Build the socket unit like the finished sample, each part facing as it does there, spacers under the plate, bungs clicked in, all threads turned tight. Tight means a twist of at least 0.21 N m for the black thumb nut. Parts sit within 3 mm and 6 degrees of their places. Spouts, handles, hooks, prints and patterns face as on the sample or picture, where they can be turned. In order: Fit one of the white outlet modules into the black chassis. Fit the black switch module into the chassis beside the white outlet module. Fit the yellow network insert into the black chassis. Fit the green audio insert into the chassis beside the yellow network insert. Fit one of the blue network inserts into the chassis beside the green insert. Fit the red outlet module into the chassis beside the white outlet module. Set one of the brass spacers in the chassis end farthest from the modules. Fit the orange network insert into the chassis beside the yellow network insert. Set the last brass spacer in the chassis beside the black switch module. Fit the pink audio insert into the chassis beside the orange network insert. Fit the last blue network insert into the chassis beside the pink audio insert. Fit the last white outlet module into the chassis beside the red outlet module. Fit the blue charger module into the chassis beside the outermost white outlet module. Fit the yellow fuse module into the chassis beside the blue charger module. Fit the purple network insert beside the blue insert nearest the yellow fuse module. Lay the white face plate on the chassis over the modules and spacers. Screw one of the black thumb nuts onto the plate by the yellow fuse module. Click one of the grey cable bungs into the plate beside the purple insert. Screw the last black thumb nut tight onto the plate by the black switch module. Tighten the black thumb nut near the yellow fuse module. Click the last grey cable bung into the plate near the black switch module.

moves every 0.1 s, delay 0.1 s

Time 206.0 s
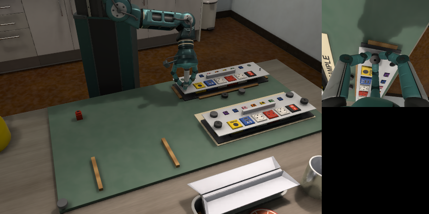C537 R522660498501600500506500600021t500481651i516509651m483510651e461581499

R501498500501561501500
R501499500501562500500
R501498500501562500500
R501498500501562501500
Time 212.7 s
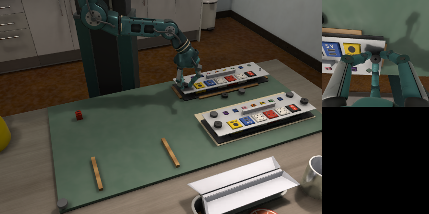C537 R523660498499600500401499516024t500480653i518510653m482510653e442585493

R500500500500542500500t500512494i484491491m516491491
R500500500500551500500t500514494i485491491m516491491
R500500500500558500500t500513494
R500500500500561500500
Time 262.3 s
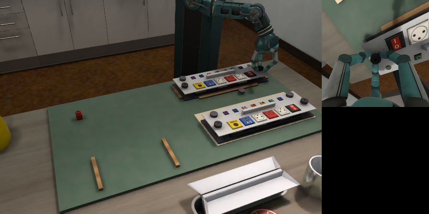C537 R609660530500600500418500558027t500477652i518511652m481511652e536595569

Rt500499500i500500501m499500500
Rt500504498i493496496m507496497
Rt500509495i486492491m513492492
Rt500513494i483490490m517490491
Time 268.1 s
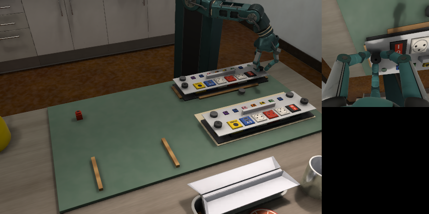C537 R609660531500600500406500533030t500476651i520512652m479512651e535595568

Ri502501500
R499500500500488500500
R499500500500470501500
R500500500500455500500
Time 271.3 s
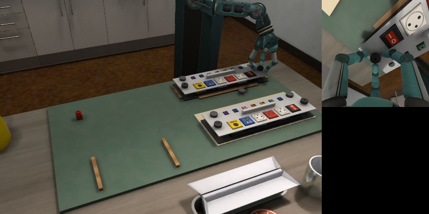C537 R609660531499600501429499570038t500472652i524514652m477513652e537595569

hold
R500500499
hold
hold
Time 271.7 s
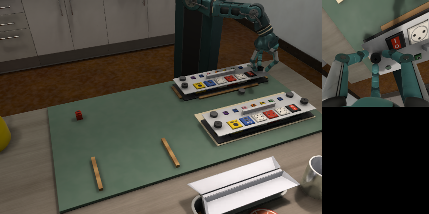C537 R609660531500600500418500557038t500472652i524514652m477513652e535596569

Rt500505500i495497500m505497500
Rt500511500i490494500m509495500
R500500501t500502499i497498499m503498499
Rt500507497i491495496m509495496
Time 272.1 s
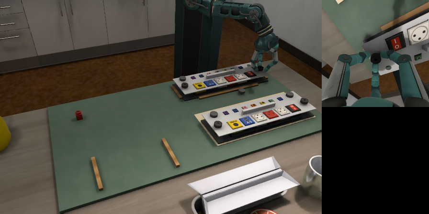C537 R609660530500600500418500557026t500479652i519511653m482511653e535595569

Rt500503500i499500500m500500499
R500500500t500502502i501501501m498501501
Rt500499500i496498498m503498499
Rt500505497i488493494m511494495
Rt500508495i484491492m515492493
Rt500506496i489494494m510494495
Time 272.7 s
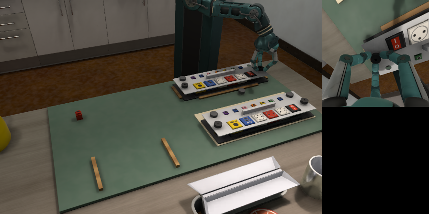C537 R609660531500600500418500557023t500480652i518510652m483510651e535595569

Rt500506497i489494495
hold
R500499500500512500500
R500500500500531501500
R500500501500545500500
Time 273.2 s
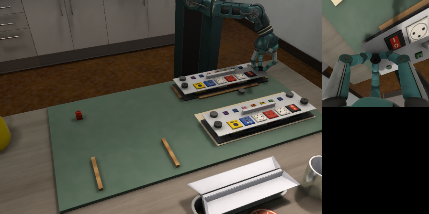C537 R609660531500600500425500566022t500481651i517510651m484510651e536595569

R500500501500554500500
R500500501500559500500t500507497i488493494m511494495
R501500500500561500500t500509496i486492493m513493494
R501500500500561500500t500510495i485491491m514492492
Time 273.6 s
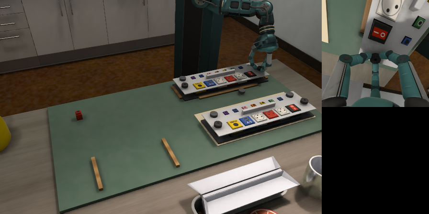C537 R609660531500600500491500600022t500481651i517510651m484509651e544593569

R501499501500561499500
R501499501500561499500
R501499500501562499500i485491492m514492493
R501499500501562499500
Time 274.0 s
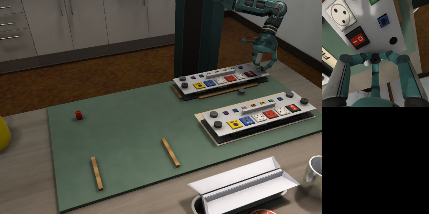C537 R609660531502600499569499572021t500481650i517510651m484509651e558586565

R501499500501561499500
R501499500502561499500
R501499500503562498500
R501499500502562497500
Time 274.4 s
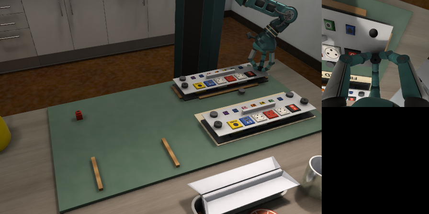C537 R609660531503600498600497495021t500481650i517510651m484509651e569575556

R501499500502562498500
R501499499503562499500
R501499499504562499500
R501499499503562499500
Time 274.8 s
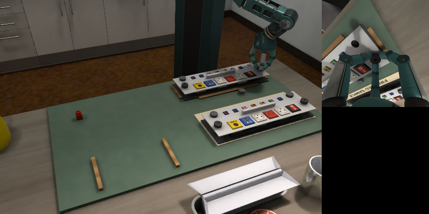C537 R609660531502600497561497421021t500481650i517510651m484509651e568574549

R501499499502562499500
R501499499502562499500
R500499499502562498500
R500499499501562498500
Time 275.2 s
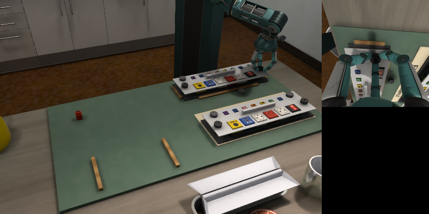C537 R609660531500600499481498402021t500481650i517510651m484509651e556583550

R500499500501562499500
R500500500501562499500
R500500500500561499500
R500499500499560499500
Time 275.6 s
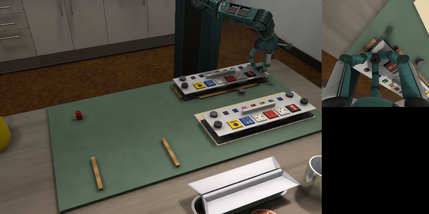C537 R609660531499600500413499451021t500481650i517510651m484509651e543591559

R500499500499557499500
R500499500499552498500
R500499500499538498500
R500499500499519498500
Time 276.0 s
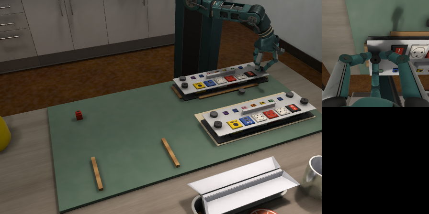C537 R609660531499600500403499524021t500481650i517510651m484509651e536595567

Ri486490492
Ri486490492
R500499500500500500500t500507497i489492494m511493495
Rt500503499i494496498m505497498
Rt500499500i499500500m501500500
Ri501500500m499500500
Rt500499500i501501500m499501500
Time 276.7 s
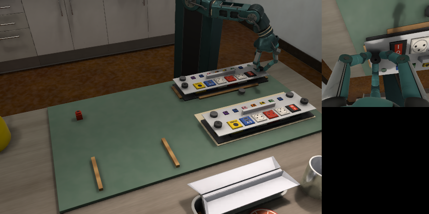C537 R609660531500600500406500533024t500480651i518510652m483510652e535595568

Rt500498499i502501499m498501499
Rt500497499i502501499m498501499
Rt500497500i502501500m498501500
Rt500498501i503502500m496502500
R500500500500488500500t500497502i503502501m496502501
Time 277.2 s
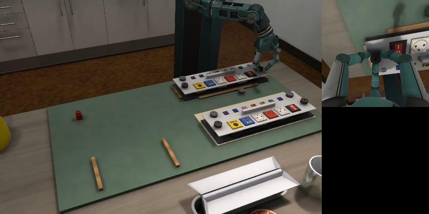C537 R609660531500600500406500533030t500476650i520512651m480512651e535595568

R500500500500470500500t500497502i503502501
R500500500500455500500t500497501m498501501
R500500500500446500500
R500500499500441500500
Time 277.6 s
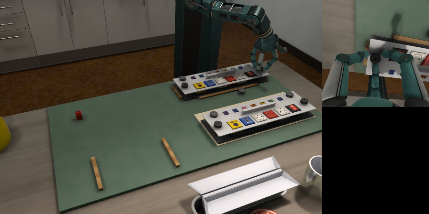C537 R609660531500600499401500489037t500473652i523513652m477513652e536595566

R501500499500439499500
R501499499500439499500
R501499499500439500500
R501499500499439500500
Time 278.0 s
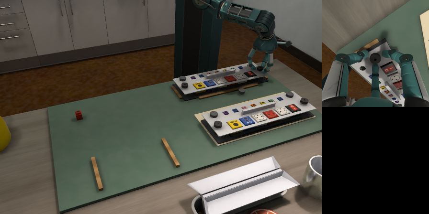C537 R609660531501600499443500418038t500472652i523514652m476514652e545590557

R501500500499439500500
R500500501499439500500
R500499500499439500500
R500499501499439500500
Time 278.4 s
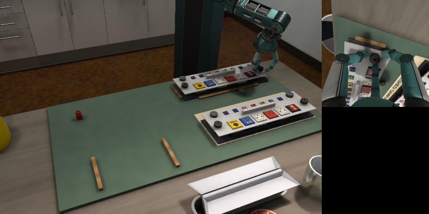C537 R609660531502600498525498403038t500472652i523514652m476514652e559580549

R500499501498439500500
R500499501498439500500
R500500501498439501500
R500500500498439502500
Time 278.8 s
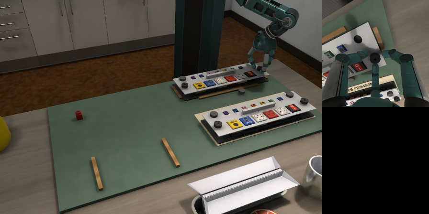C537 R609660530504600499589496456038t500472652i523514652m476514652e569573550

R500500500498439502500
R500500500499439502500
R500500501499439502500
R499500501499439501500
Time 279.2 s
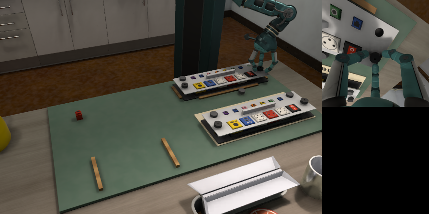C537 R609660531502600500592498539038t500472652i523514652m476514652e568577558

R499500501499439501500
R499500500499439501500
R499500500499439501500
R499501500500439500500
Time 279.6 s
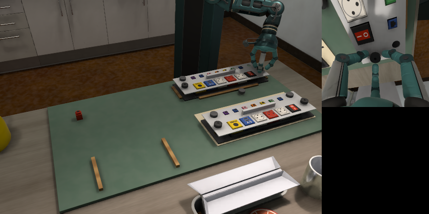C537 R609660531500600500531500595038t500472652i523514652m476514652e555588566

R499501500500440500500
R499500500500441500500
R499500500500444500500
R500500499500448499500
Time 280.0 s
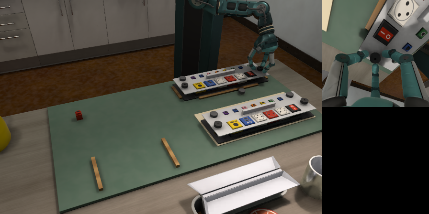C537 R609660531499600500450499586038t500472652i523514652m476514652e541594569

R501500499499463499500
R500499499499482499500
R499500500500495500500
hold
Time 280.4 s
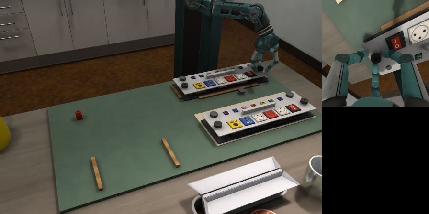C537 R609660531500600500418500558038t500472652i523514652m476514652e535595569

hold
Rt500505500i495497500m505497500
Rt500511500i491495500m509495500
Rt500502500i496498499m503498499
Rt500507498i490494496m510494496
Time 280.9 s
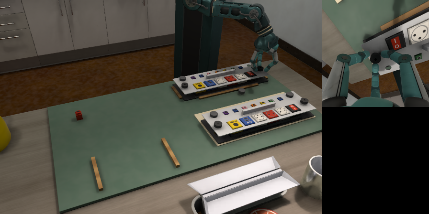C537 R609660531500600500418500558026t500479652i518511653m481511653e535595569

Rt500502500i497498499m503498499
Rt500508497i490494496m509495496
Rt500512495i484491492m515491492
Rt500514494i482490490m518490490
Rt500513494
hold
R500500500500512500500
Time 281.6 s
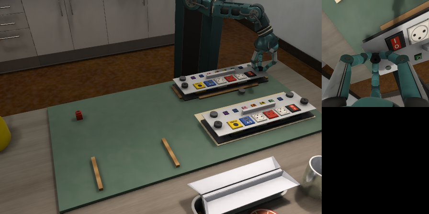C537 R609660531500600500418500558021t500481652i516509652m484509652e535595569

R500500500500530500500
R500500500500545500500
R500500500500553500500
R501500500500559500500
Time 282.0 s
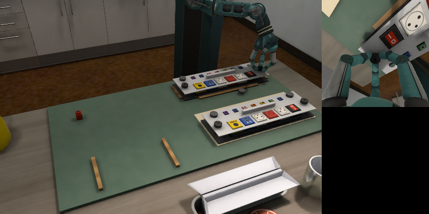C537 R609660531500600500443500582021t500481652i516509652m484509652e538595570

R501500500500561500500
R501500500500561500500
R500500500500561499500
R500500500500561499500
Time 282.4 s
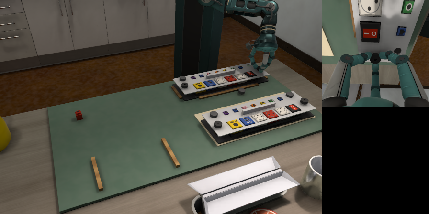C537 R609660531501600500523500597021t500481652i516509652m484509651e551590567

R500500500501561499500
R500499500501561499500
R500499500501561499500
R500500500501562498500
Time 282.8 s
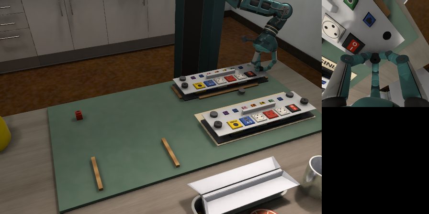C537 R609660531502600499588498547021t500481652i516509652m484509652e565580561

R500500500501562498500
R500499500502561498500
R500499500502560499500
R500500500502561499500
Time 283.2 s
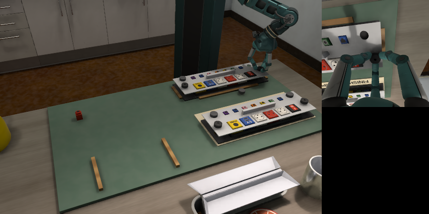C537 R609660531503600498593496463021t500481652i516509652m484509652e571572551

R500500500502561500500
R500500500502561499500
R501500500502561499500
R501500500502561500500
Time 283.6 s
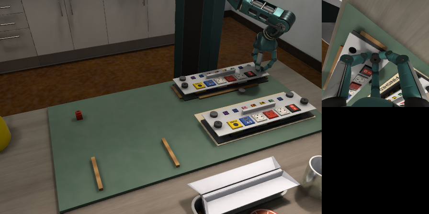C537 R609660531502600498533498406021t500481652i516509652m484509651e562578548

R500500500502561500500
R500500500501561500500
R500500500500561500500
R500500500500561500500
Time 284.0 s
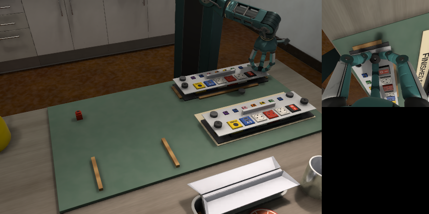C537 R609660531500600499450500414021t500481652i516509652m484509651e548588554

R500500500500561500500
R500500500500560500500
R501500500500556500500
R501500500499551499500
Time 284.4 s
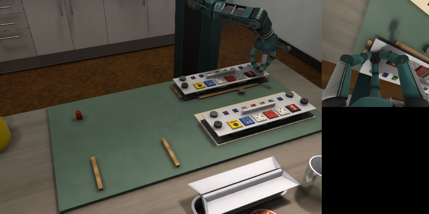C537 R609660531499600500402499481021t500481652i516509652m484509652e538594564

R501499500499537499500
R501499500500518499500
R501500500500505500500
hold
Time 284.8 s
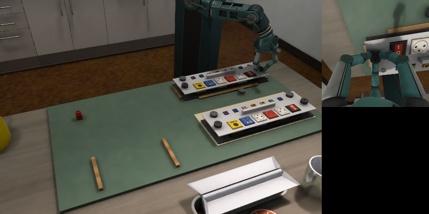C537 R609660531500600500405500532021t500481652i516509652m484509652e535595568

R501499500
Ri484492491m516491491
Rt500506497i492496496m508496496
Rt500499500i499500500m500500501
R500500500500488500500i501500500m499500500
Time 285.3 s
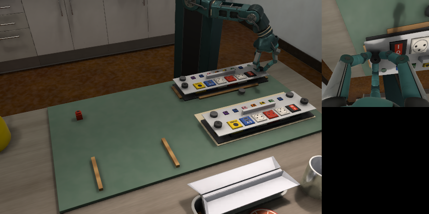C537 R609660531500600499406500533022t500481652i517510652m483510652e535596568

R500500500500470500500t500498500i501501500m499501500
R500500500500455501500t500498500i501501499m499501499
R500500500501446500500t500497500i502501500m497502500
R500500500501441500500t500494500i505503500m495503500
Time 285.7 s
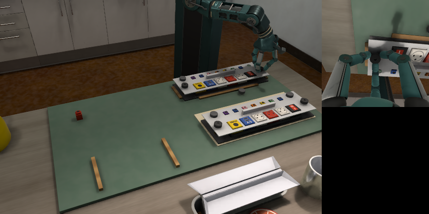C537 R609660531500600499400500498026t500478652i519511652m482511652e536595566

R501500499500439499500
R501500499499439499500
R500500499499439500500m498501500
R500499500499439500500
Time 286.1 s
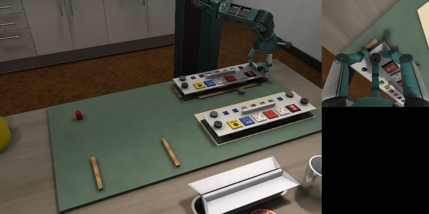C537 R609660531501600499434500425037t500473652i523513652m477513652e545590557

R501499501499439500500
R500500501499439500500
R500500500499439500500
R500499500498439501500
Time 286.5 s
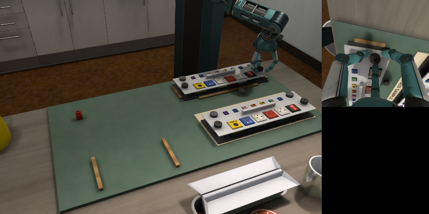C537 R609660531503600498514498401038t500472652i524514652m476514652e558581549

R500499501498439501500
R500500501498439501500
R500500501498439501500
R500500501498439501500
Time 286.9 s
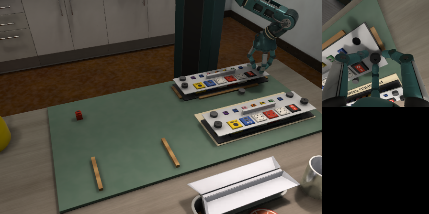C537 R609660531504600498584496446038t500472652i524514652m476514652e570572550

R500500500498439502500
R500500500499439502500
R500500500499440502500
R499500501499439502500
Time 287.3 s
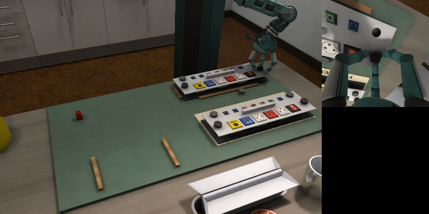C537 R609660531503600500596497529038t500472652i524514652m476514652e568577558

R499500501499439501500
R499500500499439501500
R499500500499440501500
R499500500499445501500
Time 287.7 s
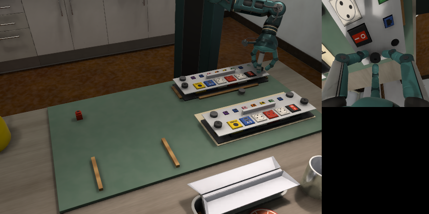C537 R609660531501600500541499591038t500472652i524514652m476514652e555588566

R499500500499465500500
hold
hold
hold
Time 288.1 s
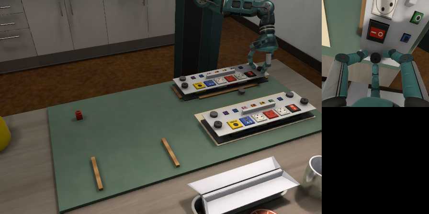C537 R609660531500600499490501599038t500472652i524514652m476514652e545592569

hold
hold
hold
R500501500
hold
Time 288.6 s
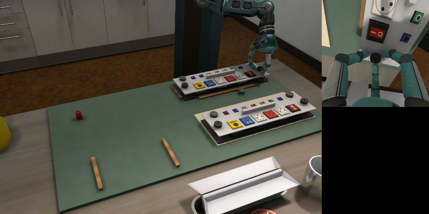C537 R609660531500600499490501600038t500472652i524514652m476514652e545592569

hold
hold
Rt500505500i495497500m504498500
Rt500511500i491495500m509495500
Ri491495500m509495500
